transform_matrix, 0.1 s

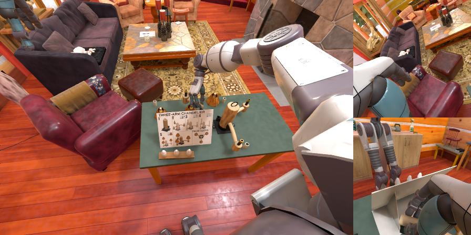R 613 -415 839, -38 -14 -91, -36 93 1, 14, tips 22 40 152, 33 74 154, 10 76 154. L 688 166 1335, 0 0 -100, -100 0 0, 119, tips 22 14 152, 30 -130 154, 6 -130 154. Base. Camera 130 -31 1511, 54 -25 -81, -42 -91 0
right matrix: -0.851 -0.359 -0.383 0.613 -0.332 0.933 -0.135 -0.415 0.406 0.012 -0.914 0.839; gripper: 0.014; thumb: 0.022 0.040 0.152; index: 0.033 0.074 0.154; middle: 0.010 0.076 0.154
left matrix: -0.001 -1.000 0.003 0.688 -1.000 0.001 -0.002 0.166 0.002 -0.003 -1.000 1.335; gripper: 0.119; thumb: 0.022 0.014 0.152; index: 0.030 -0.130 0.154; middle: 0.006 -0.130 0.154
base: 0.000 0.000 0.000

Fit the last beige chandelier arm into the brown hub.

right matrix: -0.785 -0.508 -0.354 0.589 -0.468 0.861 -0.198 -0.457 0.406 0.011 -0.914 0.837; gripper: 0.001; thumb: 0.026 0.074 0.138; index: 0.030 0.056 0.147; middle: 0.008 0.058 0.146
left matrix: -0.001 -1.000 0.003 0.687 -1.000 0.001 -0.001 0.166 0.001 -0.003 -1.000 1.336
